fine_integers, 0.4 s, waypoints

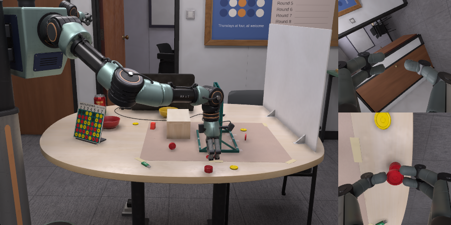R 403 -637 54, 2 -5 -100, -66 -75 3, 23, tips 0 -21 129, 12 16 129, -12 21 130. L 603 460 488, 76 50 -42, -57 19 -80, 32, tips 0 25 130, 12 -24 131, -12 -24 131. Base. Camera -554 -1341 570, 69 67 -28, 70 -72 0
40318,-63678,5407,29004,-10920,601,2256,0,-2135,12911,1152,1593,12903,-1151,2069,13046,60277,46049,48798,-14904,13546,-3135,3161,0,2488,12966,1152,-2377,13067,-1151,-2389,13097,0,0,0

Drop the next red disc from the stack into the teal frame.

44959,-59300,10678,27162,-10410,3971,727,0,-1712,12698,1151,1435,12910,-1152,1513,12857,60267,46076,48788,-14910,13549,-3139,3158,0,2555,12899,1151,-2316,13058,-1151,-2364,13088,9,21,1
